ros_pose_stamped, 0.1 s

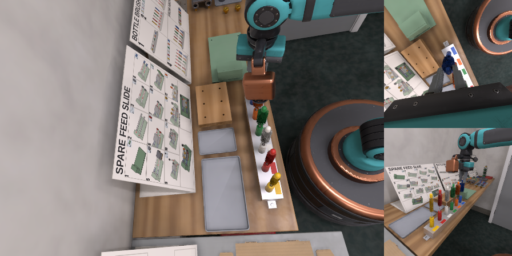R 499 -232 201, 1 -3 -100, -86 50 -2, 23. Camera 709 144 731, 3 -46 -89, -94 29 -18
pose: {position: {x: 0.4989, y: -0.2321, z: 0.2007}, orientation: {x: 0.499, y: -0.866, z: 0.015, w: 0.003}}
gripper: {position: 0.0230}

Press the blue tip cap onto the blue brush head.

pose: {position: {x: 0.4985, y: -0.2322, z: 0.2036}, orientation: {x: 0.499, y: -0.866, z: 0.016, w: 0.003}}
